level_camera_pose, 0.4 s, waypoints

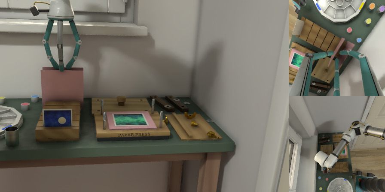R -247 230 996, 0 100 0, -17 0 99, 24, tips 0 -18 200, 16 9 200, -16 10 200. Base. Camera 380, 2 30 95, 100 -5 0
R438557499500600500483500599024t500500500i500500500m500500500 B500500500

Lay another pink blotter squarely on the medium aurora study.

R439561498500600500484499599024i500501500
